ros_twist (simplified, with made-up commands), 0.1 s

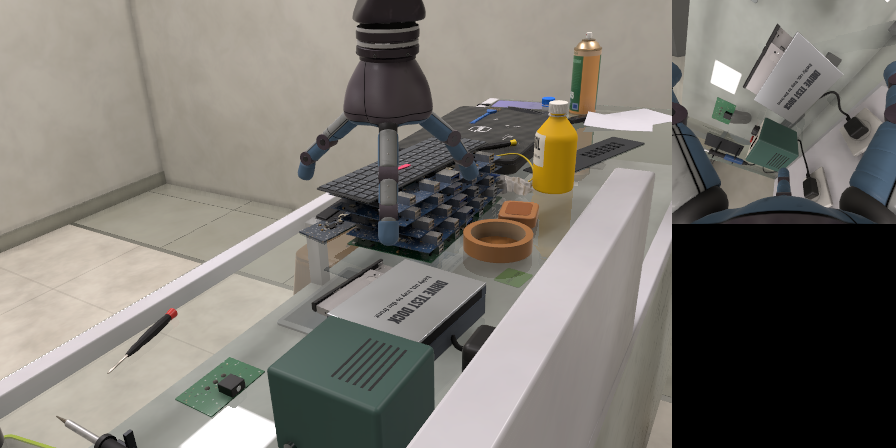R 521 -527 159, 0 -4 -100, -1 100 -4, 142, tips 0 -106 130, 91 53 132, -92 53 131. Camera 1038 -217 400, -74 -54 -40, -56 82 -7

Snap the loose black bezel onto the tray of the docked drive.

finished: true
